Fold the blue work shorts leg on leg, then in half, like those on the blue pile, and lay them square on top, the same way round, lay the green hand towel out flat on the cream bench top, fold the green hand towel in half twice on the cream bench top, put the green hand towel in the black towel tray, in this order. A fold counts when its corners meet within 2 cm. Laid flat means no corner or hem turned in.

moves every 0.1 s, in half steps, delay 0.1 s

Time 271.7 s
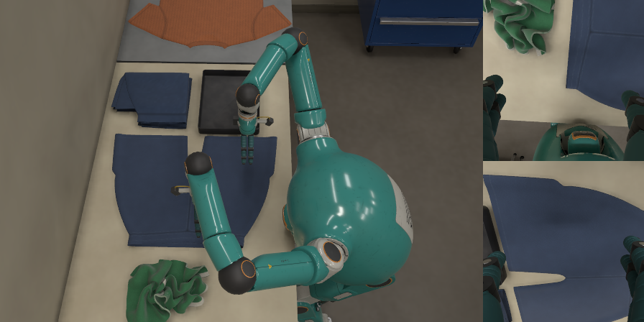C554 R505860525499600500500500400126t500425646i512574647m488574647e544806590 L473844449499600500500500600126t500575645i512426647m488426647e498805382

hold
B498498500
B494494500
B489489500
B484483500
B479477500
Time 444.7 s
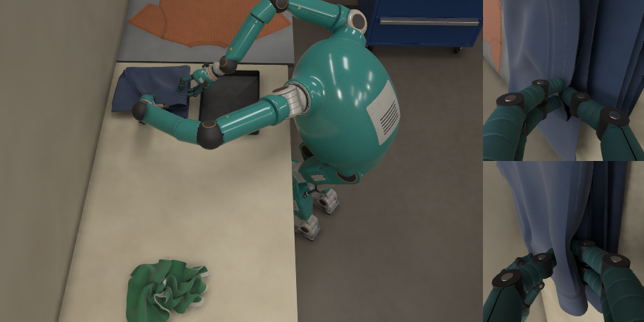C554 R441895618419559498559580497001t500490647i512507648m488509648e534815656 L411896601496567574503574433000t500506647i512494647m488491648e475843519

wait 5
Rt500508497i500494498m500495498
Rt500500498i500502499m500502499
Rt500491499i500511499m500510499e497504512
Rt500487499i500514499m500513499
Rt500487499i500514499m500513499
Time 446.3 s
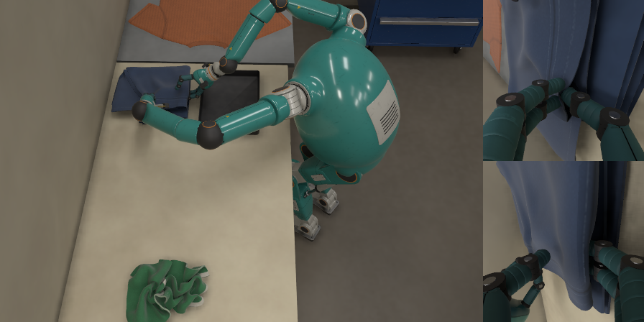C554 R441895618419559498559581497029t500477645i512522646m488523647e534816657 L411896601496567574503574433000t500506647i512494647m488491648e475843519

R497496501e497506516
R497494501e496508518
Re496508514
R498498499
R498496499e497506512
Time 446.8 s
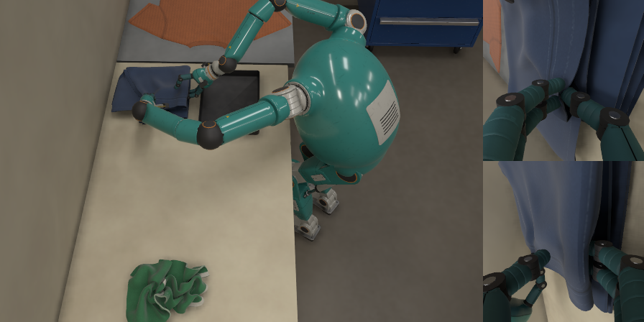C554 R440894618420559499559580497028t500477645i512522647m488522647e533818661 L411896601496567574503574433000t500506647i512494647m488491648e475843519

Re495510515
hold
hold
hold
R507500499
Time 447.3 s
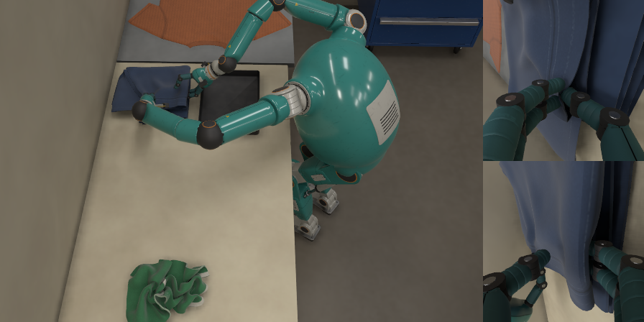C554 R440893618419559499559580497028t500477645i512522647m488522647e532819663 L411896601496567574503574433000t500506647i512494647m488491648e475843519

R513500499e501502518
R522498499e499504526
R529500500500498500500e503496523 L500498500
R535498500 L500496500
R540496498 L500496500
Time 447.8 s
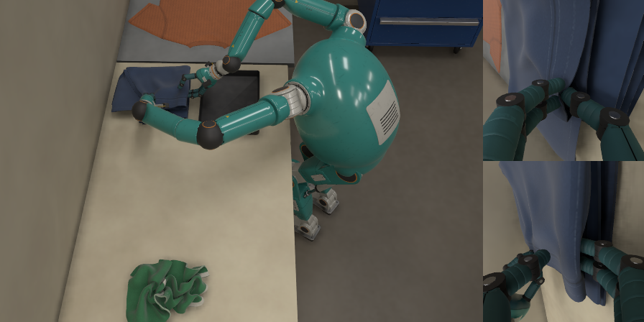C554 R445893618419559498559581497028t500477645i512522647m488522647e533819667 L411896601496567574503574433000t500506647i512494647m488491648e475843519

R539488500e508488521 L500496500
R535480500e507494529 L498496499
R529476500e507490523 L500496500
R521476498e506492520 L500496500
R513482499e504498520
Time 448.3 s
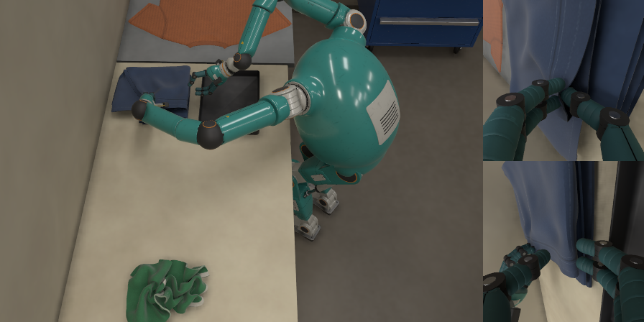C554 R454890618419559498559581498028t500477645i512522647m488522647e535815673 L411895601496567574503574433000t500506647i512494647m488491648e475842519

R508488501e502504516 L500500500
R504494500 L500498500
hold
hold
hold
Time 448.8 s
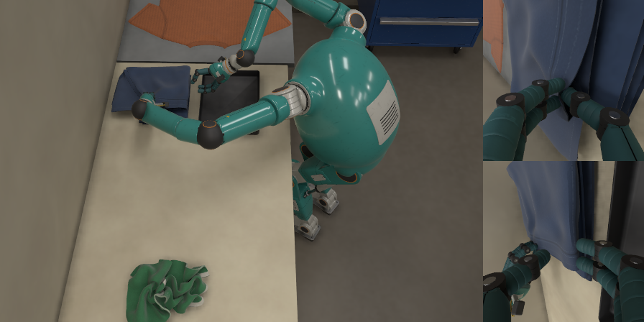C554 R457886618419559498559581498028t500477645i512522647m488522647e536815676 L411894601496567574503574433000t500506647i512494647m488491648e475842519

Lt500489495i500507497m500509496
L499500502t500500497i500498498m500501497
Lt500512498i500489499m500491498
Lt500516499i500486500m500488499
Lt500517500i500485501m500487500
Lt500509500i500492500m500493500
Lt500503500
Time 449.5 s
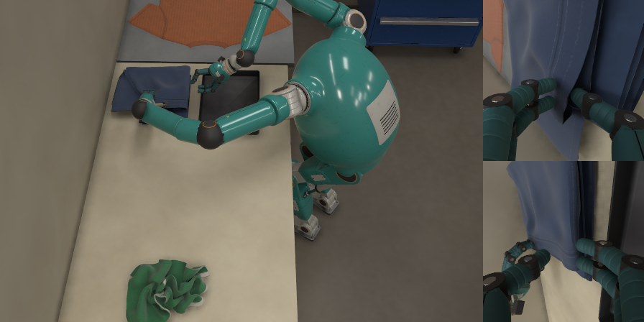C554 R457886618419559498559581498028t500477645i512522647m488522647e536815676 L411894601496567574503574433016t500517645i512484647m488483646e475842519

hold
L500498500
L499498502
L500498504
L500498504
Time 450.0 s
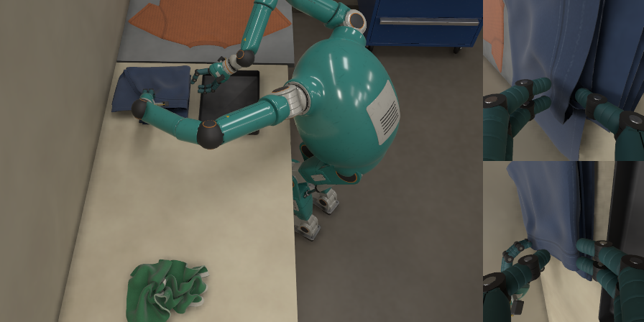C554 R457886618419559498559581498028t500477645i512522647m488522647e536815676 L411894602496567574503574433026t500522645i512479646m488479646e475842519

L500496504
L500496504
hold
hold
L499500502
hold
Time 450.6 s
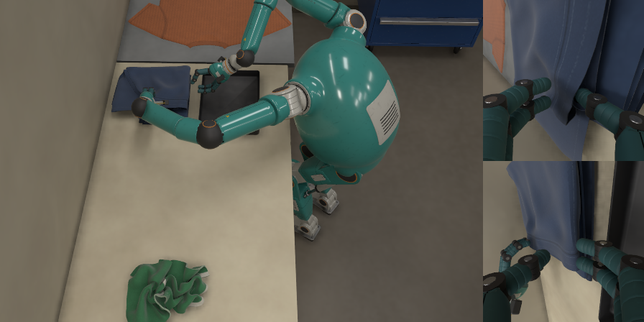C554 R457886618419559498559581498028t500477645i512522647m488522647e536815676 L411893603496567574503574433026t500522645i512479646m488479646e475842519

hold
hold
L501500494
L501498487
L501498478
L500500471
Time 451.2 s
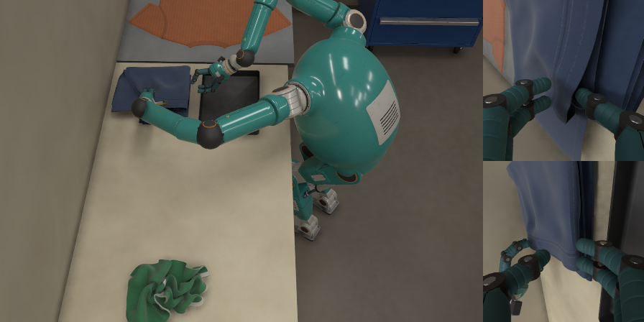C554 R457886618419559498559581498028t500477645i512522647m488522647e536815676 L411893602496567574503574433026t500522645i512479646m488479646e475842519

L500498467
L503492464
L505486465
L508480468
L507478475
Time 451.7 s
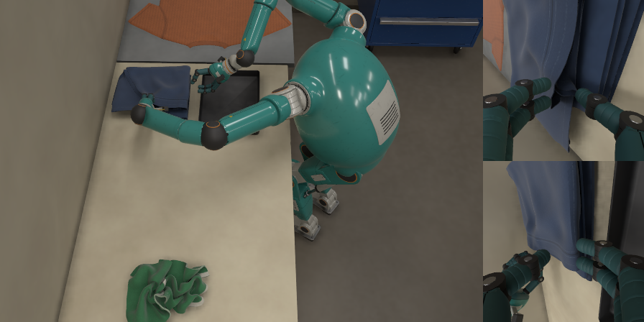C554 R457886618419559498559581498028t500477645i512522647m488522647e536815676 L412891593496567574503574433026t500522645i512479646m488479646e479839515

L507478479
L506484487
L506488492
hold
hold
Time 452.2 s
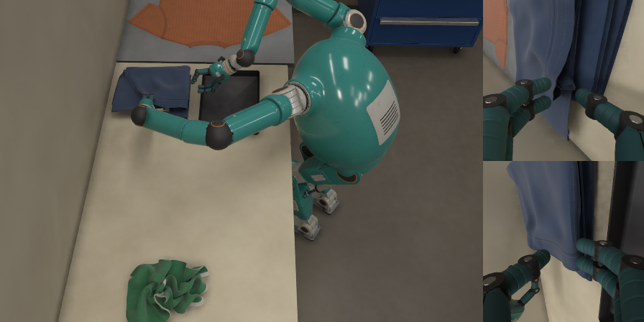C554 R457886618419559498559581498028t500477645i512522647m488522647e536815676 L414886588496567574503574433026t500522645i512479646m488479646e482835513

hold
hold
L499504502
L498508505
L498510505
L499508506
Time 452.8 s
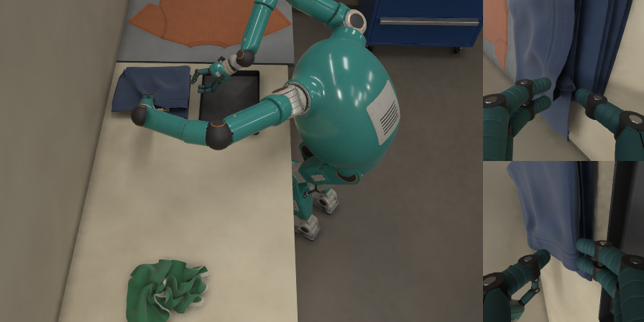C554 R457886618419559498559581498028t500477645i512522647m488522647e536815676 L414886588496567574503574433026t500522645i512479646m488479646e482836513

L499508506
L499508508
L499510508
L499508508
L499508508
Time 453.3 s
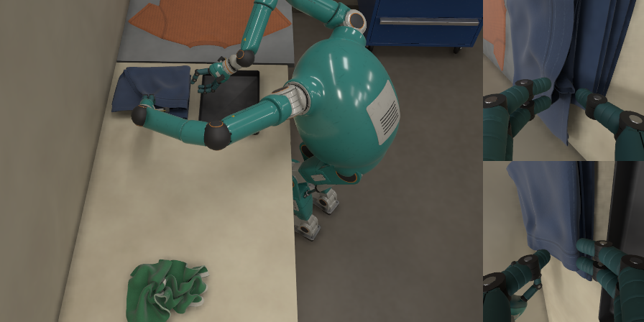C554 R457886618419559498559581498028t500477645i512522647m488522647e536815676 L413889590496567574503574433026t500522645i512479646m488479646e481837514

L499506508
L499506508
L499508508
L499508508
L499506508
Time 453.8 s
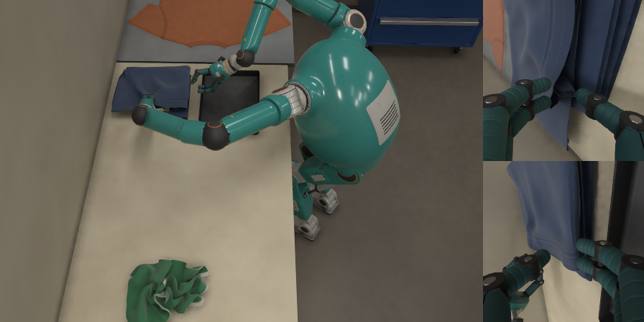C554 R457886618419559498559581498028t500477645i512522647m488522647e536815676 L413891592496567574503574433026t500522645i512479646m488479646e480838515

L500504511
L500504511
L500504511
L500504511
L500504511
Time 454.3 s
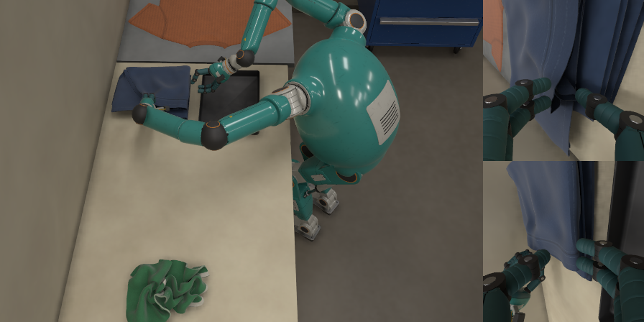C554 R457886618419559498559581498028t500477645i512522647m488522647e536815676 L412893595496567574503574433026t500522645i512479646m488479646e478839516

L500504511
L500502511
L500502511
L500502511
L500502511
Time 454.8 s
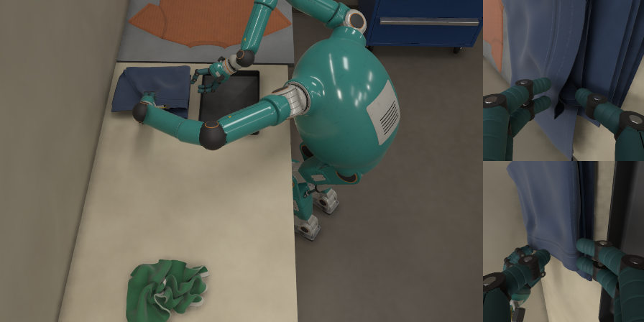C554 R457886618419559498559581498028t500477645i512522647m488522647e536815676 L412893598496567574503574433026t500522645i512479646m488479646e477841517

L500502511
L500500511
L500500511
L500500511
L500500511
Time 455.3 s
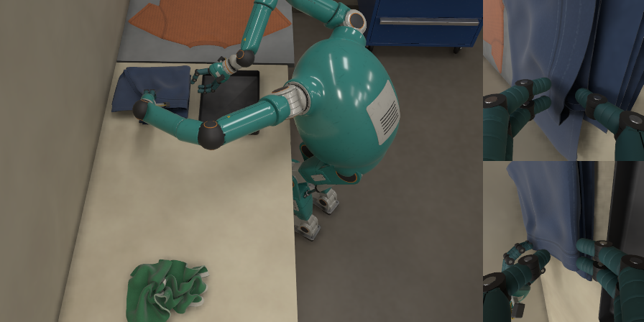C554 R457886618419559498559581498028t500477645i512522647m488522647e536815676 L412894601496567574503574433026t500522645i512479646m488479646e476842518

L501500512
L501502512
L500502511
L499500506
hold
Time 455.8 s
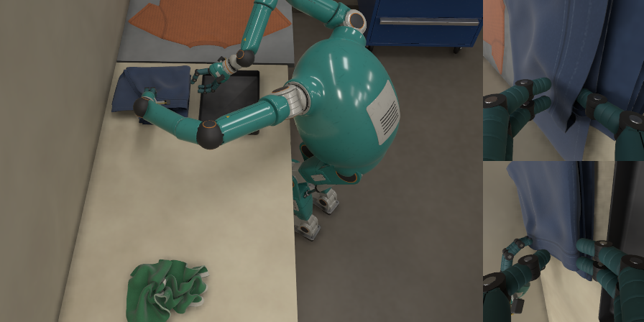C554 R457886618419559498559581498028t500477645i512522647m488522647e536815676 L412894604497567574503574433026t500522645i512479646m488479646e475843519

hold
L499498502
L500496504
L499492508
L498488510
L497486512
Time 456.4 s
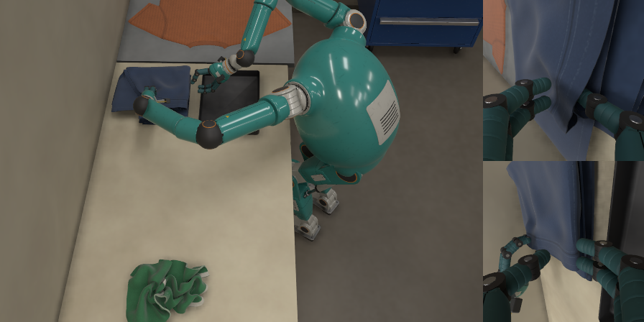C554 R457886618419559498559581498028t500477645i512522647m488522647e536815676 L412893605496567574503574433026t500522645i512479646m488479646e475843520

L496486514
L492486512
L490484508
L487486505
L488490503
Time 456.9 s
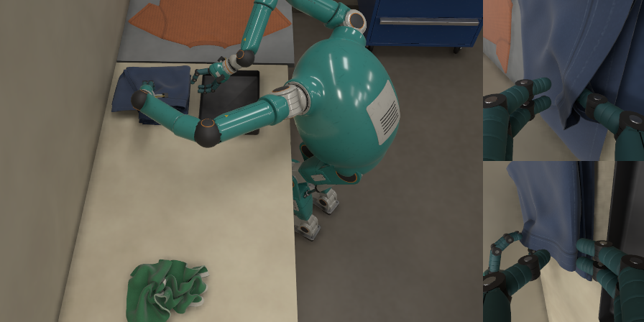C554 R457886618419559498559581498028t500477645i512522647m488522647e536815676 L410889608496567574503574433026t500522646i512479646m488479646e473843522

L489494504
L493496501
L496498500
hold
hold
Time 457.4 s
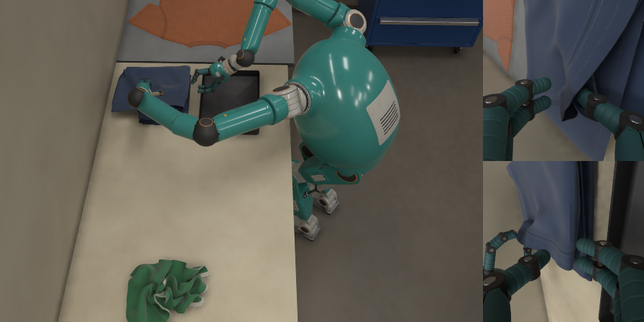C554 R457886618419559498559581498028t500477645i512522647m488522647e536815676 L408887609496567574503574433026t500522646i512479646m488479646e472844524

hold
hold
R496494500501500498500 L503502497
R488488497500500496500 L507506494
R481482494501502492500 L508508493
R475480493503502488500e496504489 L510510492
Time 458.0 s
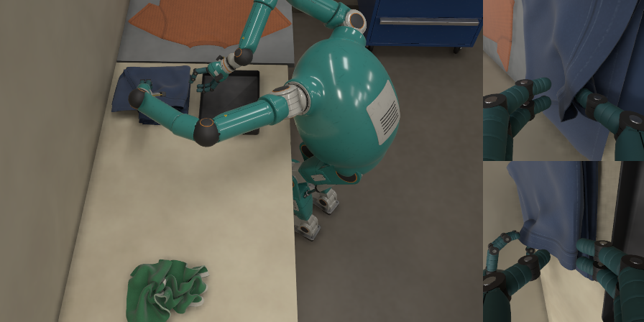C554 R456885618420561498561580498028t500477645i512522647m488522647e536815676 L409888608496567574503574433026t500522646i512479646m488479646e472844523

R469482490502500486500e489520495 L514512489502502501500
R463488490503500484500e486524483 L514514489
R458490486503500484500 L511512490
R457496483501500483500 L511512490
R456504485501500483500 L510510492
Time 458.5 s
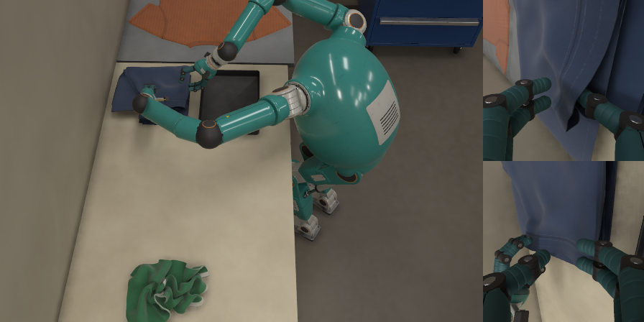C554 R447881615430571500571570499028t500476645i512522647m488522647e533819671 L412891605497566575502575434026t500522646i512479646m488479646e475843520

R456510485500500485500 L508508493
R461514485499500487500 L507508494
R466514487500500489500 L506506496
R476510489501500494500
R484508493 L501502498
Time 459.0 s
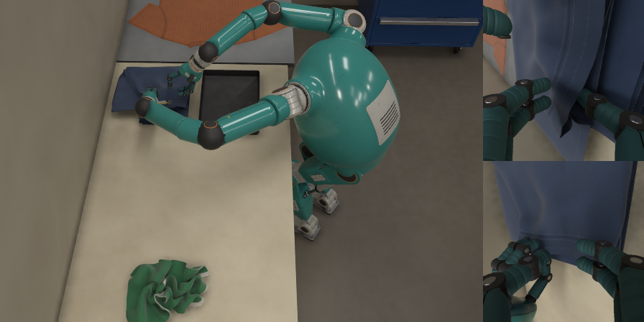C554 R436884611442581500581558499028t500476645i512522647m488522647e528831658 L414893604497566575502575434026t500522646i512479646m488479646e476842518

R492504499501500498500
R498502499
hold
hold
hold
R499504502
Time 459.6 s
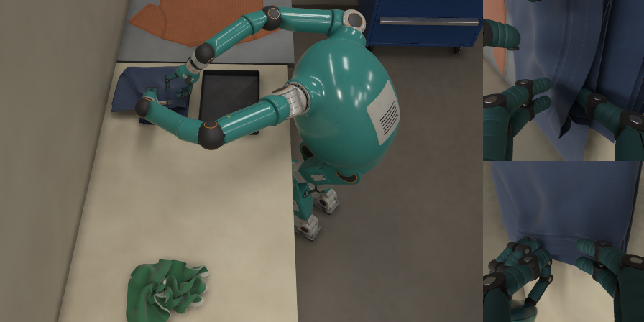C554 R434885610443582500582557499028t500476645i512522647m488522647e528835653 L414894603497566575502575434026t500522646i512479646m488479646e476842518

R500510500
R500512500
R500512500
R502512501
R503512499
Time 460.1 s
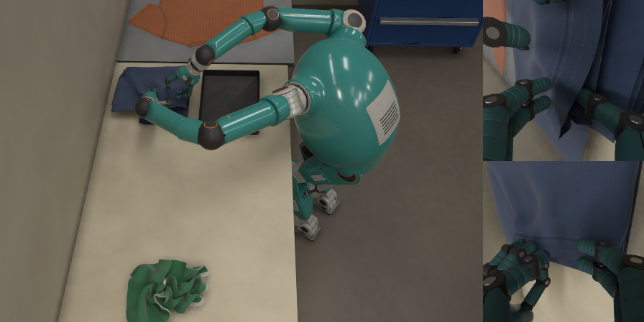C554 R434888610443582500582557499028t500476645i512522647m488522647e528836654 L414894603497566575502575434026t500522646i512479646m488479646e476842518

R500510500
R500510500
R502510501
R503512499
R503512499
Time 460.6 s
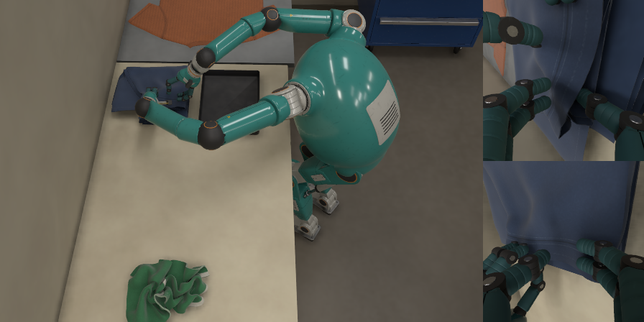C554 R435891610443582501582557499028t500476645i512522647m488522647e527837654 L414894603497566575502575434026t500522646i512479646m488479646e476842518

R503512499
R500510500
R500510500
R502512501e503498503
R504512502e499498502
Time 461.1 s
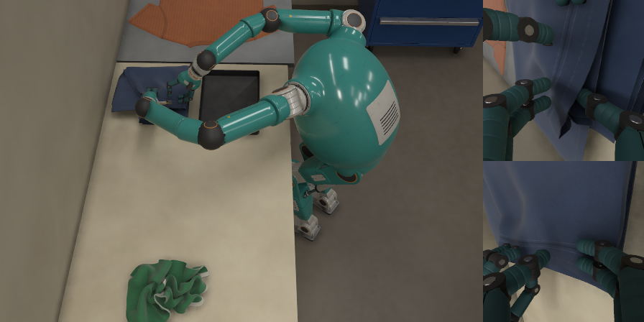C554 R435894610443582500582557499028t500476645i512522647m488522647e527838655 L414894603497566575502575434026t500522646i512479646m488479646e476842518

R503510499e503500503
R503512499m500501500
R500500500
hold
Ri500502501m500504501
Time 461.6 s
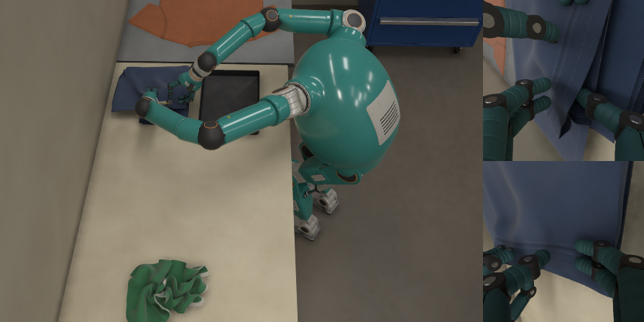C554 R435895610443582500582557499027t500476645i512521646m488520646e527838655 L414894603497566575502575434026t500522646i512479646m488479646e476842518

Ri500502501
hold
Ri500502500
Rm500504500
Ri500502500 L499502502
Rm500504501 L497502503
Ri500502501 L493502506
L492502507
L492502507
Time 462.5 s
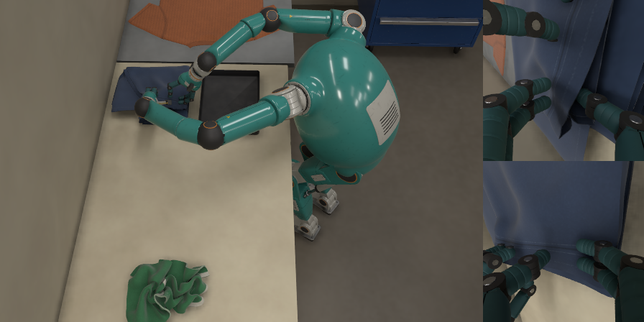C554 R435895610443582501582557499028t500476645i512522646m488522646e527838655 L413894604497567575502575434026t500522646i512479646m488479646e476843519

L491502505498498499500
L489502504
L488500501
Rm500502501 L489500500
L489500500
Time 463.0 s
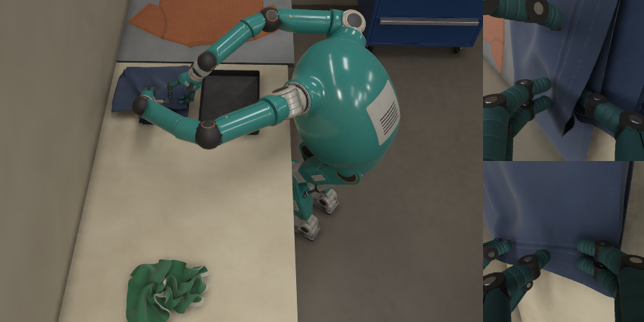C554 R435895610443582501582557499029t500476645i512522647m488522646e527838655 L411894605496567574503574433026t500522646i512479646m488479646e474844520

L487500501
L488500501
L488500501
L489498500
L487498499
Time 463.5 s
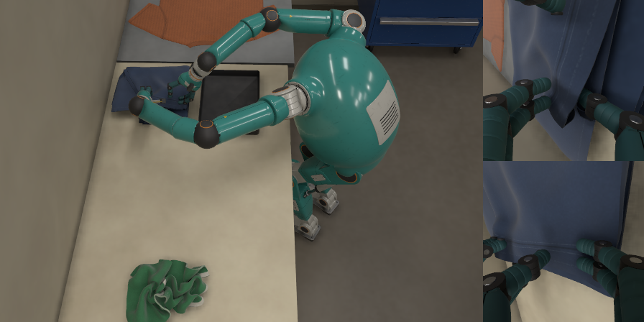C554 R435895610443582501582557499028t500476645i512522647m488522647e527838655 L408894605497567574503574433026t500522646i512479646m488479646e472846522

L489500500
L489500500
Ri500501500 L489498500
L487496499
L488496497
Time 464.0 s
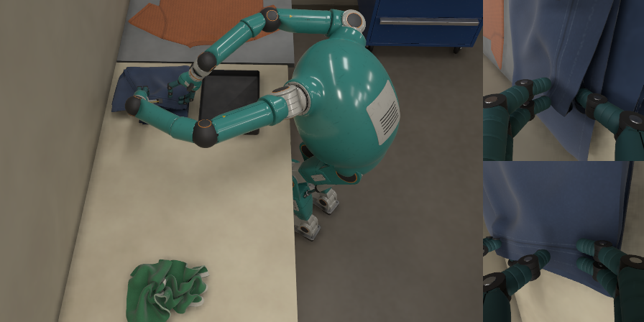C554 R435895610443582501582557499028t500476645i512522647m488522647e527838655 L405894605497567574503574433026t500522646i512479646m488479646e471847524

L490496498
L490496498
L491496496
Ri500502500 L491496496
L495496498
